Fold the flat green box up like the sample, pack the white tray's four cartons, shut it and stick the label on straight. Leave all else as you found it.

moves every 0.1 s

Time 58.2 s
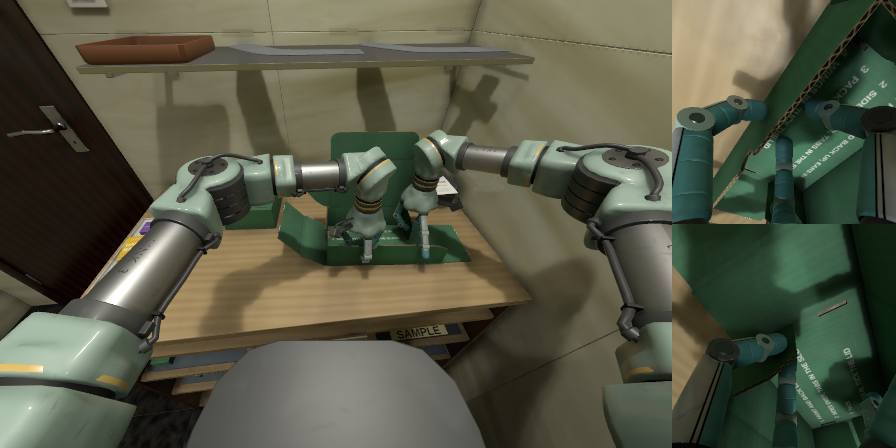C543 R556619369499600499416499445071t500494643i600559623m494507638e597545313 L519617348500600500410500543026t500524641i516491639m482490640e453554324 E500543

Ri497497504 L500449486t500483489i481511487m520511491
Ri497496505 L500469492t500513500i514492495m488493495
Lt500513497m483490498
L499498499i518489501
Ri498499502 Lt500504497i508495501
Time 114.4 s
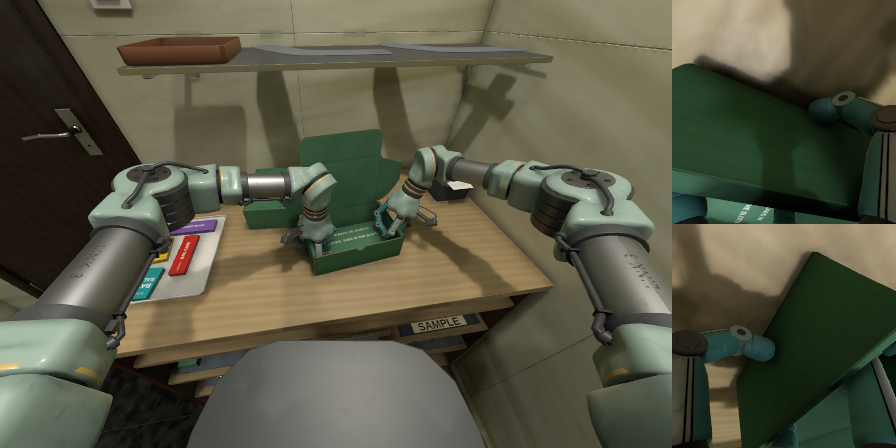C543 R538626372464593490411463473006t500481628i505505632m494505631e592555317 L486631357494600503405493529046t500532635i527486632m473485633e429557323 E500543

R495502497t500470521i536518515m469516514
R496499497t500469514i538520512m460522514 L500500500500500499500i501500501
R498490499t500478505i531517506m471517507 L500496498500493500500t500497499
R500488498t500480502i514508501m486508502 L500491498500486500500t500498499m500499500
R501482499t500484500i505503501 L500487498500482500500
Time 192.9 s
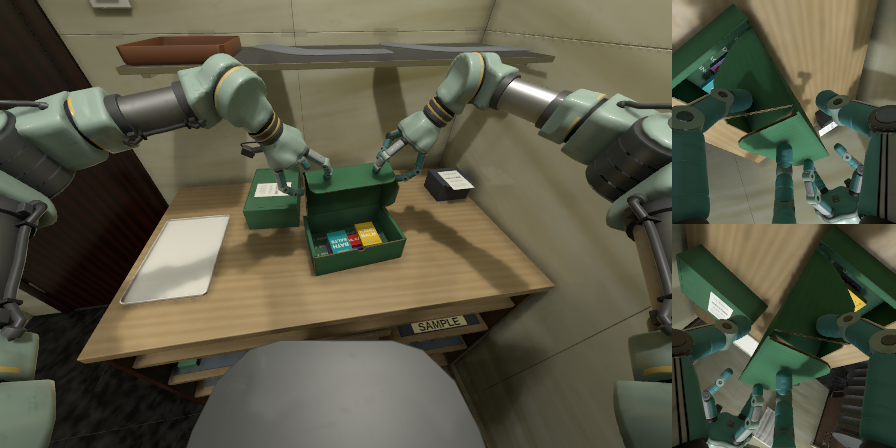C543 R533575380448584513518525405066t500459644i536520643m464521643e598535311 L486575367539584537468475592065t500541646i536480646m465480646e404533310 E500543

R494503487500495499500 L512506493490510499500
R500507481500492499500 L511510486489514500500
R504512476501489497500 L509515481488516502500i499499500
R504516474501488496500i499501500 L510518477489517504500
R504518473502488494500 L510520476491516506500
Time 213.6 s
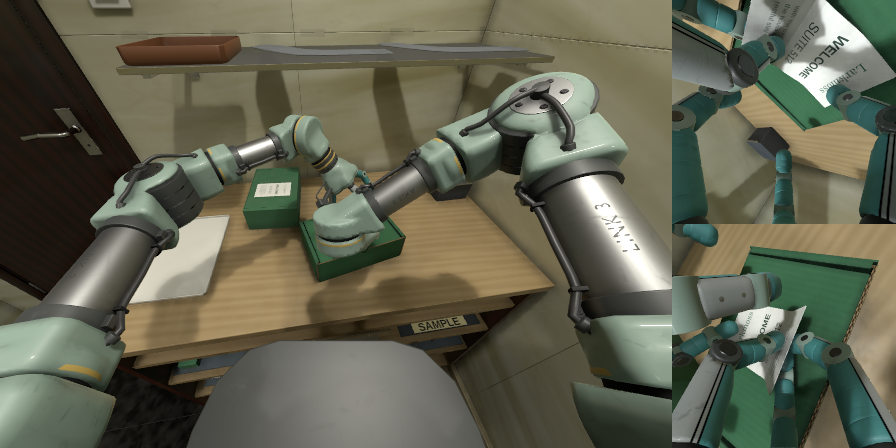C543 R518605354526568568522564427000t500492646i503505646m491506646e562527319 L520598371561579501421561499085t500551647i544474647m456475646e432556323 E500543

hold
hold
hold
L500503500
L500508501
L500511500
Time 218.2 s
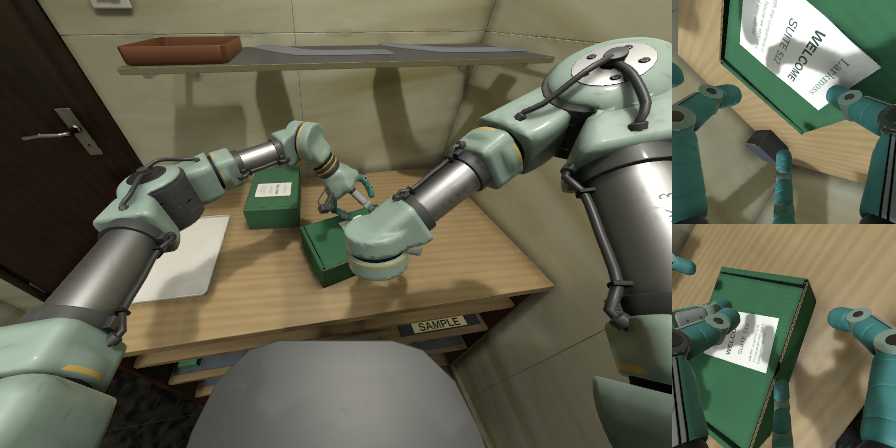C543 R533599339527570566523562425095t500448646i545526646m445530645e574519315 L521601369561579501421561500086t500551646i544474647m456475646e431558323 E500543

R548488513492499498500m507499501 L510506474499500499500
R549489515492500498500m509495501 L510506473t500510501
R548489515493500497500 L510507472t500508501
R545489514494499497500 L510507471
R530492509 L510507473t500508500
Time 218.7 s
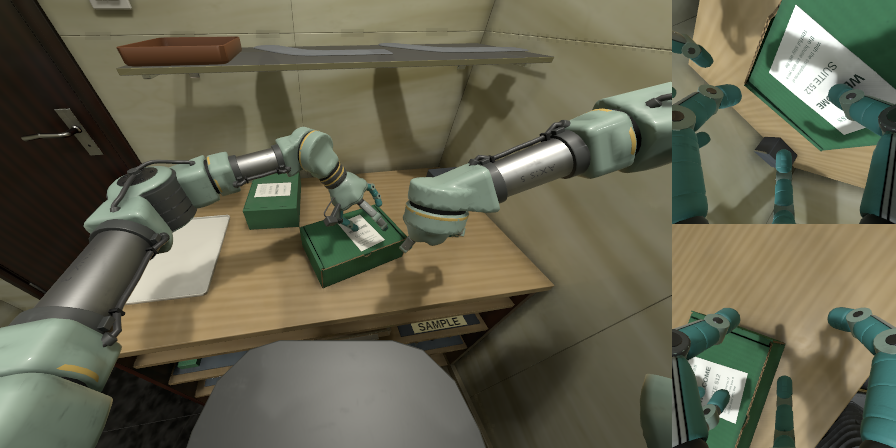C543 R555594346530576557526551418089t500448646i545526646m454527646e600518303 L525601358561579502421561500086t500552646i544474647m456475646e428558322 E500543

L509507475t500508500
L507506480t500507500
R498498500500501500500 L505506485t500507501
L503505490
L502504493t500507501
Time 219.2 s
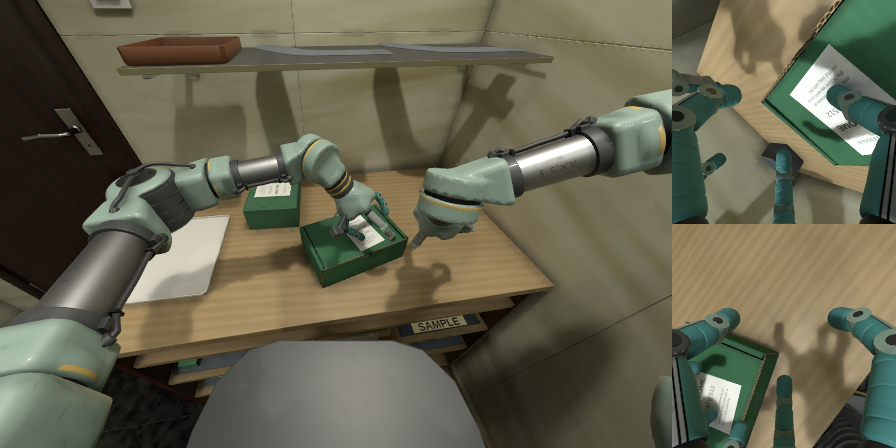C543 R559593347530577556526550417089t500448646i545526646m454527646e603518301 L528601351561579502421561500085t500551646i544474647m456475646e428558322 E500543

R500499499 L501496496
L499486497
L490476495
L479470490t500498500
L466471484t500494500
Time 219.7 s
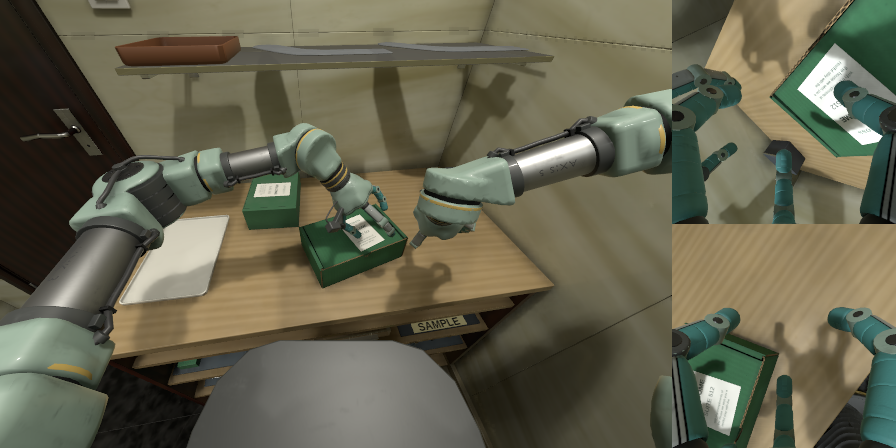C543 R559594347530577556526550417089t500448646i545526646m454527646e603518301 L526596350561579501421561499090t500558647i544474647m456475646e424554321 E500543

L457475479
L452478478
L452480477
L453480477
L453480477
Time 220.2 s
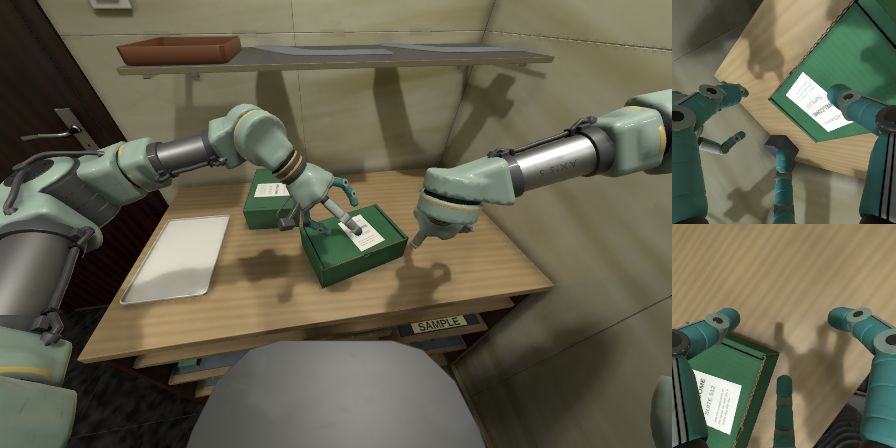C543 R559593347530577556526550417089t500448646i545526646m454527646e603518301 L506585341562579501421562499086t500552647i544474647m456475646e403550313 E500543

L452480477
L455482478
L470488484
hold
L499498498
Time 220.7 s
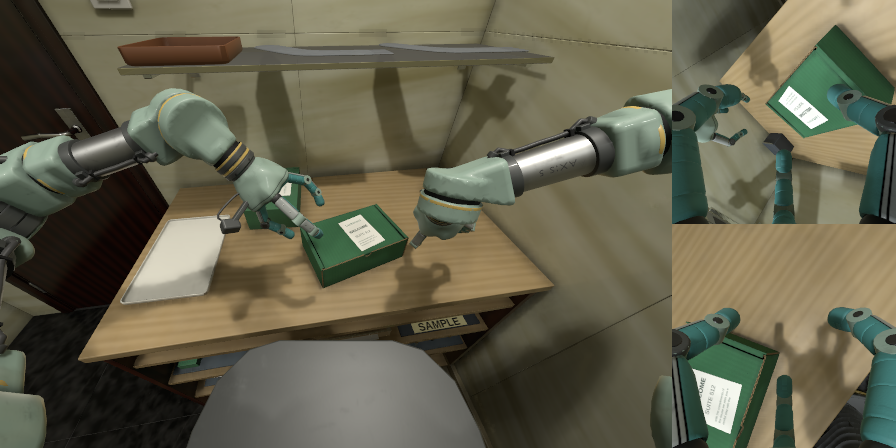C543 R559593347530577556526550417089t500448646i545526646m454527646e604518301 L487577332562578501422562499086t500552647i544474647m456475646e389547303 E500543

hold
hold
L500499499
hold
R500498498
R500498497 L499499500
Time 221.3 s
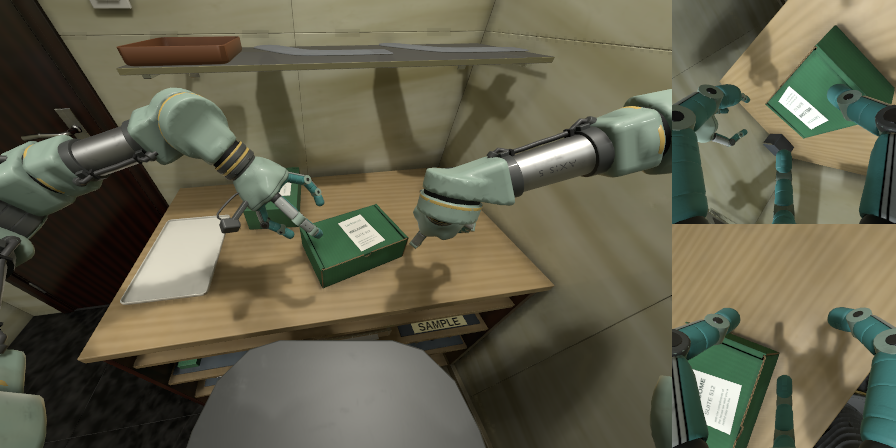C543 R559593347530577556526550417089t500448646i545526646m454527646e603518301 L487577332562579501421562499086t500552647i544474647m456475646e389547303 E500543

hold
hold
hold
R499500505498499504500 L506501501t500496499i496502500m504502500
R498502510496499508500 L511503503t500489499i490506500m511506500
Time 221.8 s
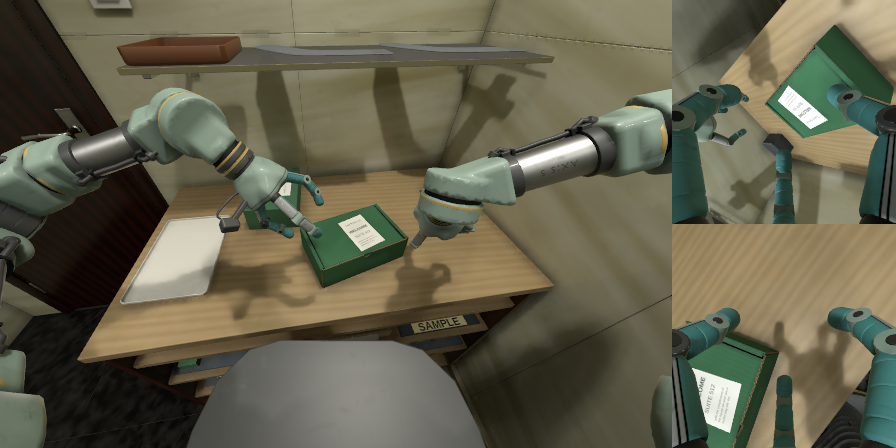C543 R559593347529578556526550417089t500448646i545526646m454527646e604518301 L487578332562579501421562499085t500551647i544475647m456475646e389547303 E500543

R498503513494499510500 L515504505500499500500t500488500i490506500
R498503513494500511500 L517504506t500488500i490506500m510506500
R497503514494499511500 L519505506t500499500i499501500m501501500
R496503514494499512500m500499500 L521506507501499500500t500494499i491505498m509505498
R496503515494499512500 L522507509t500497500i497502500m502502500
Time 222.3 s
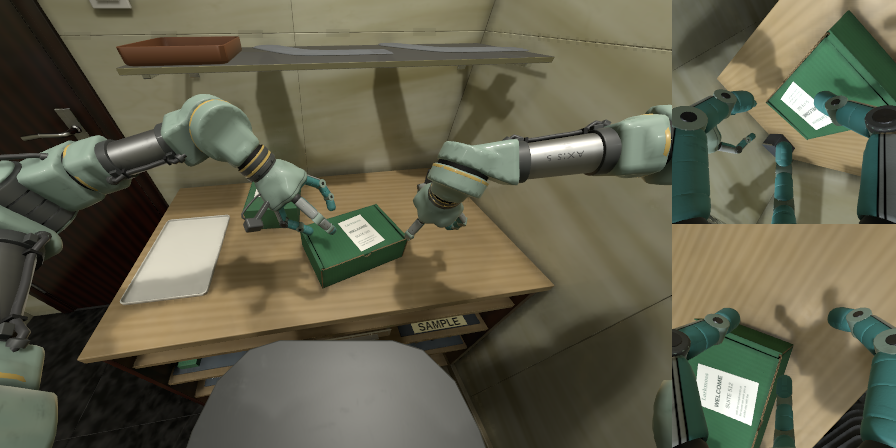C543 R557596353514587547518545413089t500448646i545526646m454527646e611525299 L495581336562579501421562498061t500539646i533481647m467481646e396548308 E500543

R496503515494500512500 L524507509500499500500i496502500m504502500
R497503515494499512500 L525507509500499500500i498501500m501501500
R497504515494499513500 L526508509500498500500t500490497i487508496m513507496
R496503515494499513500 L526508510t500498500i499500500m501500500
R496503515494500512500 L526508510t500493499i492504498m507504499
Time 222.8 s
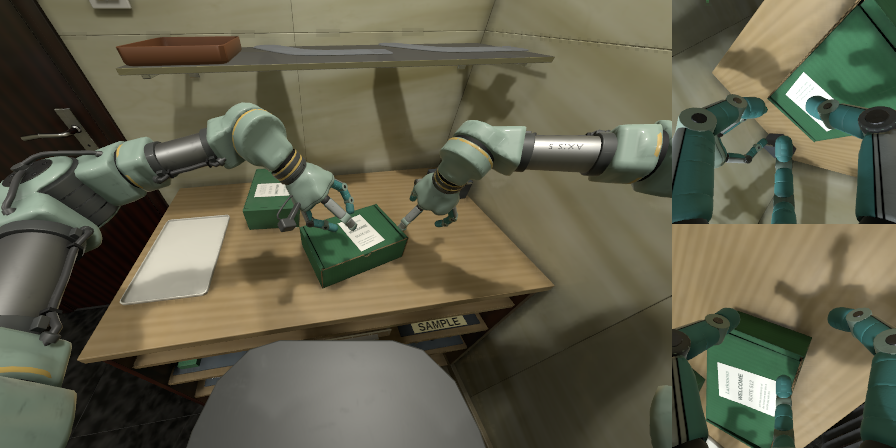C543 R555598360497592539512539409089t500448646i545526646m454526646e615533299 L506584340561579502421562497042t500531645i524486645m476486644e406550314 E500543

R496503515494499512500 L526507511500499500500t500504502i506497502m494497503e524501511
R496504515494499512500 L525508511
R496504514494499512500 L526507510501498500500t500504501i506497502
R496504514494499512500 L526507510
R495504515494499512500 L525507509m499499500
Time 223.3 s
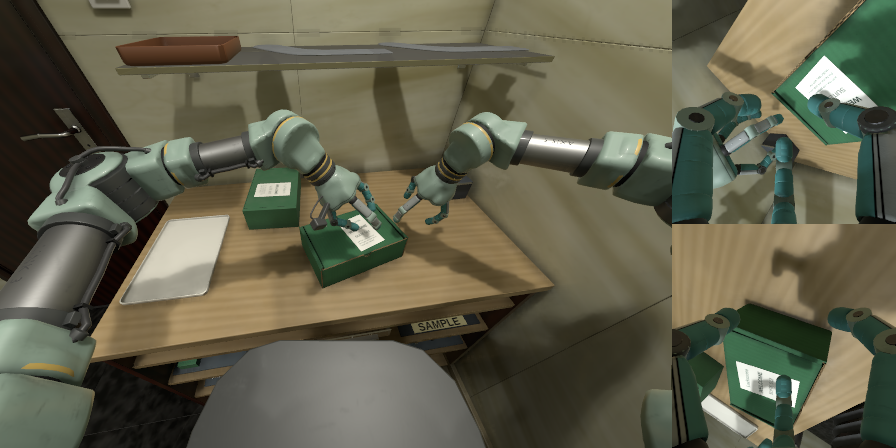C543 R552600367478593529506531405089t500448646i545526646m454526646e615540300 L519588345561579504421561495049t500533647i528484647m472484647e418551319 E500543

R495504515494500512500 L523508509500499500500
R495504515494500512500 L522507509
R496503515494499512500 L521507509500498499500
R496504514494499512500 L517508507
R495504514494499512500 L513510504
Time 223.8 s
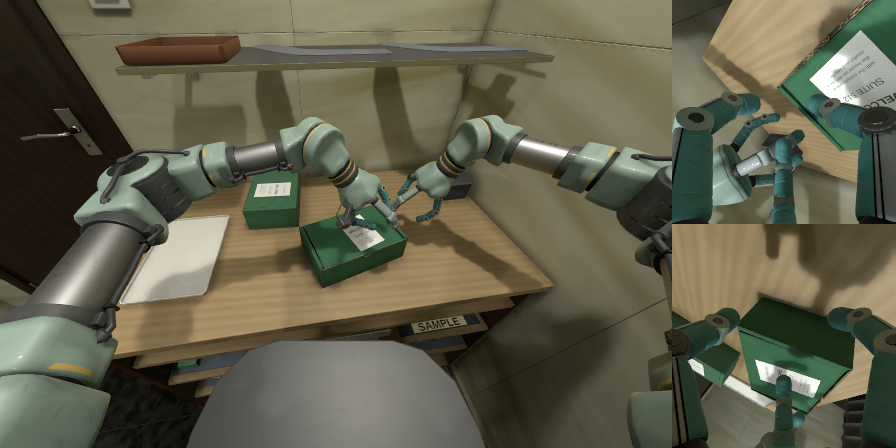C543 R550603375458589518501520402089t500448646i545526646m454526646e611547304 L531593351561579505422562493050t500533647i529484647m471483647e429553322 E500543

R495504514494500512500 L510511503
R495505516494500513500 L508512503
R495511518493499514500 L505515502
R495518518492499515500 L502517500
R495521512 L499512499
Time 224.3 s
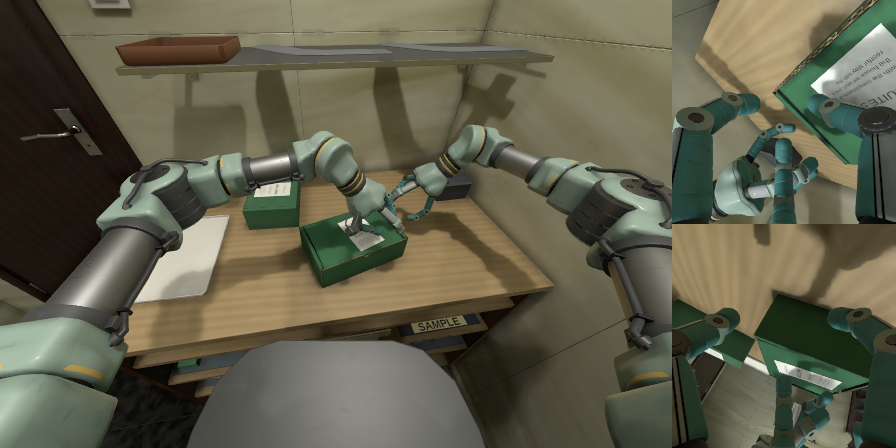C543 R547608383439579507500508400089t500448646i545526646m454526646e602557311 L534600352562579505422562494050t500533647i529484647m471483647e433558323 E500543

R497521505498500505500 L499505498
R498517499
R500514498 L499499498
R499511498 L499503499
R499508499 L499508499
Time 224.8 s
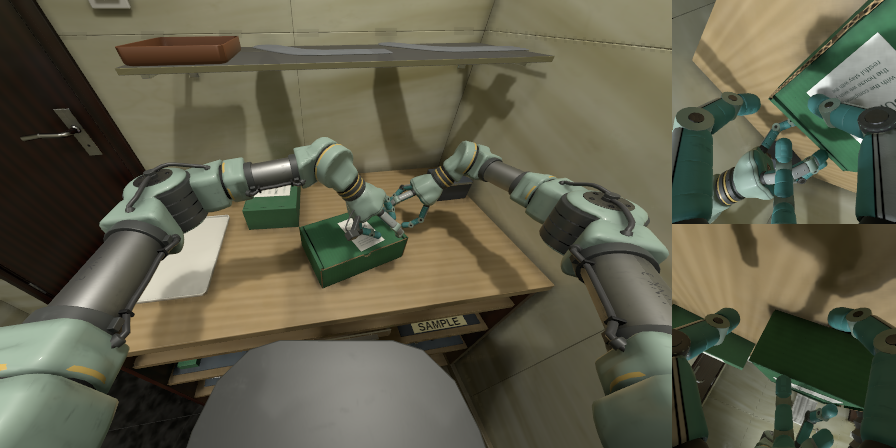C543 R547616385435576505499506400089t500448646i545526646m453526646e599563313 L534602352562579505422562494050t500533647i529484647m471483647e432559323 E500543

R499506498 L499510499
Rm504500501 L499510499
Rm506500501 L496507498
Rm507500501 L495505496
Rm508500501 L494504495t500507503
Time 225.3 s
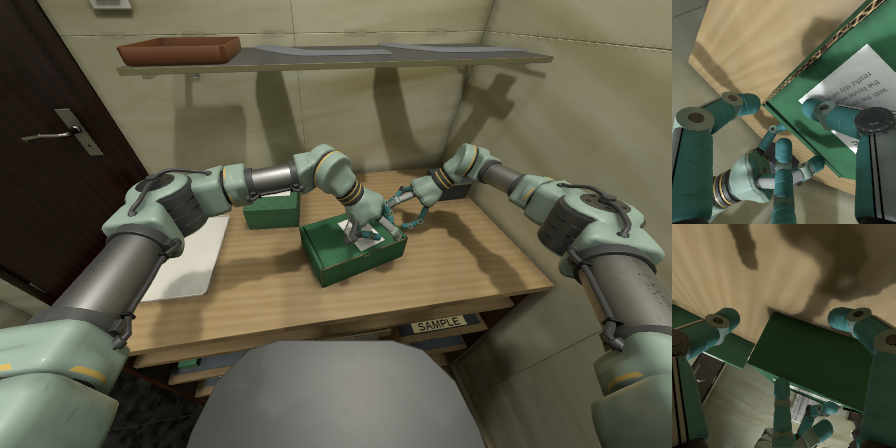C543 R547617385434575505499506400091t500448646i545526646m450526646e599564313 L534605353562578506422562494046t500527645i529484647m471483647e432561323 E500543

Rm509500501 L493503495t500509503
Rm510500502 L492502494t500511504
R498503499m511500502 L492502494t500513504
L492502495t500515504
Rm512500501 L492503495t500516503
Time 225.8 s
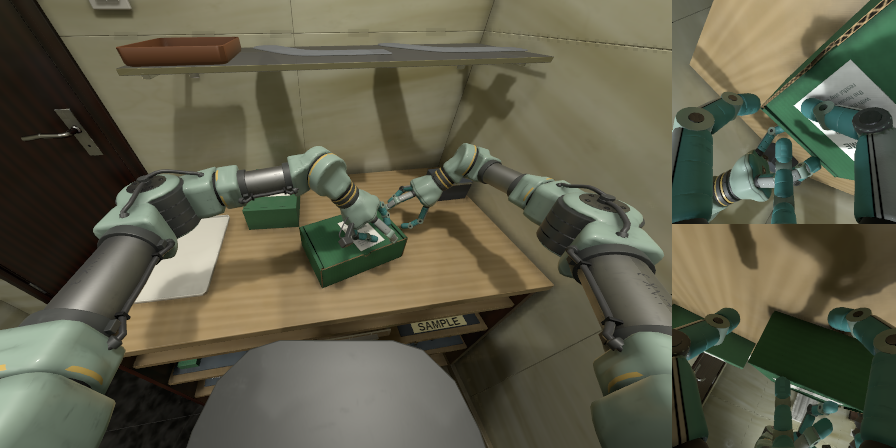C543 R547616385434575505499506400091t500448646i545526646m451527647e599564313 L531605351562578506422562494046t500527645i529484647m471483647e428561322 E500543

L492503495t500517503
Rm513499500 L492503495t500518503
L492504495t500518503
Rm513499500 L492504495t500519503
Rm513499500 L492505495t500519503
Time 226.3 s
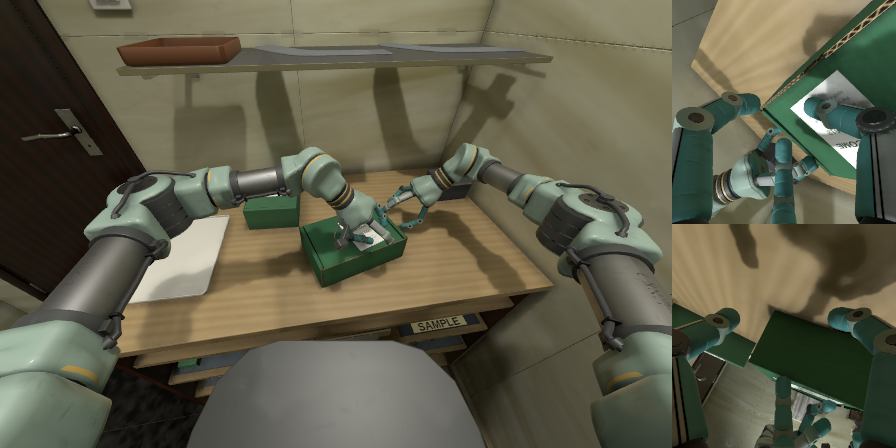C543 R546616385434575505499506400090t500448646i545526646m452527646e598564313 L528605349562578506422562494048t500529645i529484647m471483647e426561322 E500543

Rm514499500 L492505495t500519504
L491505495t500520504
L491505495
Rm514499500 L491505495499499501500t500521503
Rm515499500 L492506495t500521503
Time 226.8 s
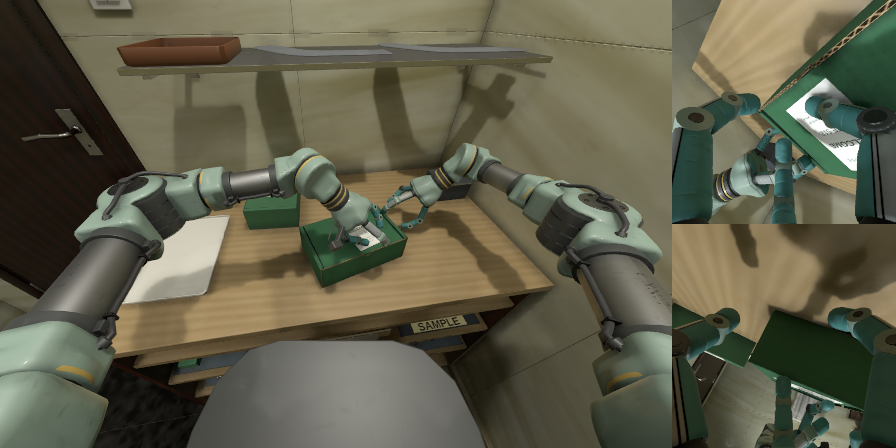C543 R546616385434575505499506400089t500448646i545526646m453526646e598564314 L526605348562578506422562495048t500530646i529484647m471483647e423561321 E500543

L494506496t500522503
hold
Rm515499500
hold
Rm516499500
R500504499t500496500i504503500m512501501 L497505498t500525502i503498500m497498500
R500499499t500492500i506504500m509503501 L497498498t500536500i510494500m490494500
R500493499t500493500m507503501 L496490497t500547497i517490500m483490500
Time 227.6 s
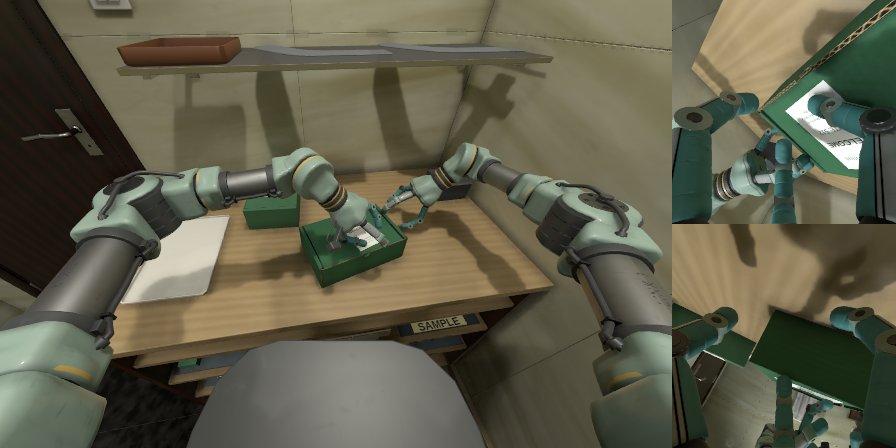C543 R546616386434575505499506400092t500446646i547527647m453527647e598563314 L525604347562578506422562494052t500533646i530483647m470482647e422561321 E500543

R499486498m506503501 L494481496t500553493i520488500m480488500
R500479498i502501500m503503501 L489476492t500546491
R502471495m497501500 L480474485t500534491m491495499
R505469491m491500499 L472474477t500514495
R510469485m491499499 L467473473t500482506
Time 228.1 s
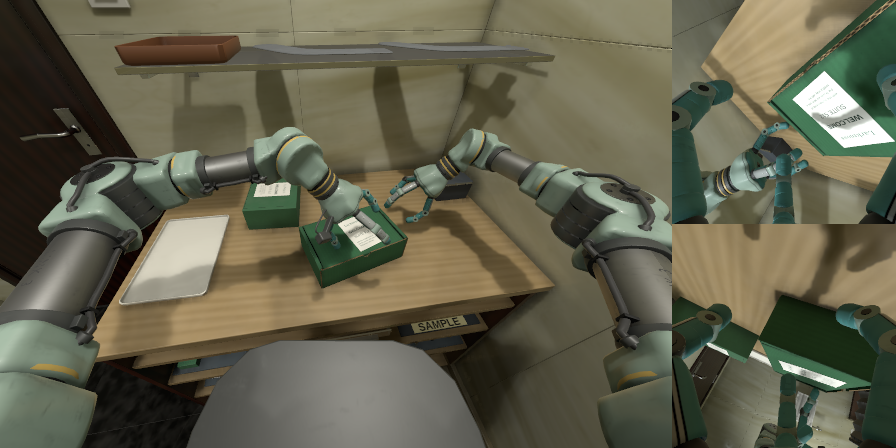C543 R548607384435576505499506400099t500440646i552530647m455530648e602557311 L519593342561579506421562493122t500589638i551470647m449470647e415554318 E500543

R515472481m493500499 L466475471t500473508
R518474478m496500499 L466476472t500474507
R519477478 L466477472t500485503e468487482
R518479479e518487485 L466477473e469486481
R516480481 L468478474e470488480
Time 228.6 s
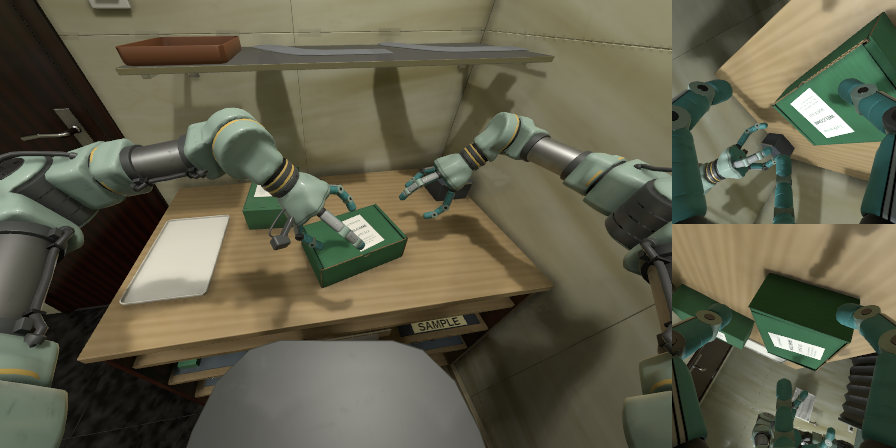C543 R556595375436576506499507400103t500440646i552530647m448530646e613551303 L503582329561579506422562493103t500561647i551470647m448470646e399547310 E500543

R514482482 L471480476
R513484484 L474483479
R512487486 L478485482
R509488489 L482488485
R505492493 L489492491
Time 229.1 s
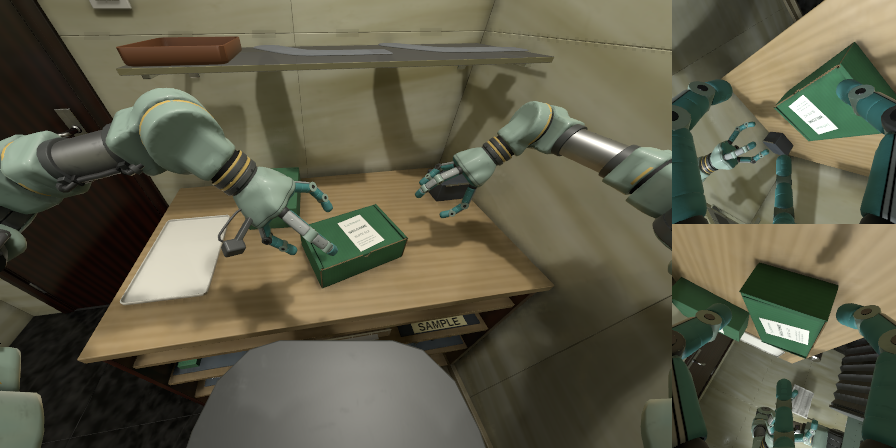C543 R562588369435576506499507400103t500440646i552530647m448530646e620547297 L491575320561579506422562493103t500560647i551470647m448470646e388544302 E500543

R502496496
hold
hold
hold
hold
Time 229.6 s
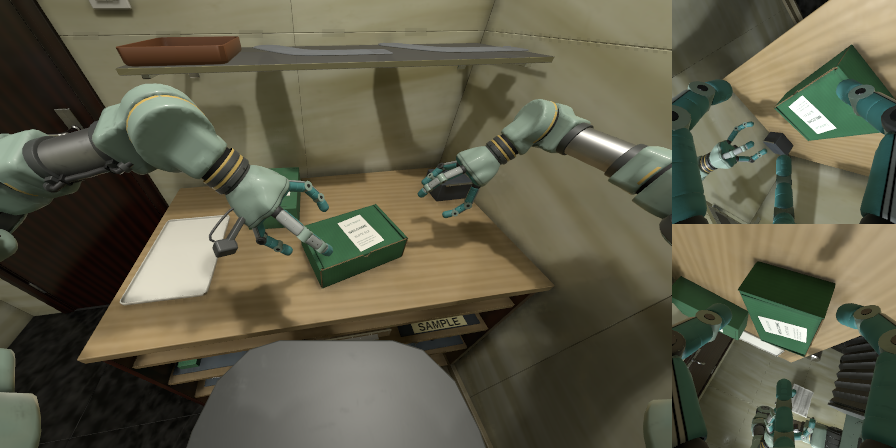C543 R563588368435576505499506400103t500440646i552530647m448530646e621547296 L490574320561579506422562493103t500560647i551470647m448470646e387543301 E500543

hold
hold
hold
hold
hold
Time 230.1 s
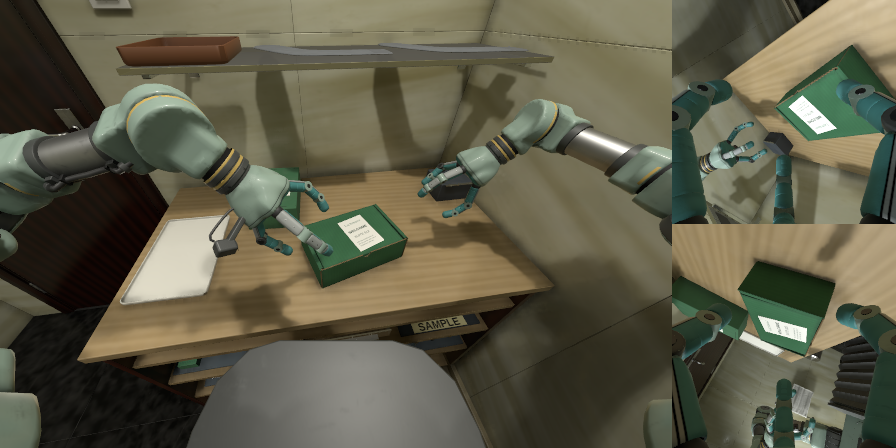C543 R563588368435576505499506400103t500440646i552530647m448530646e621547297 L490574320561579506422562493103t500560647i551470647m448470646e387543301 E500543

done
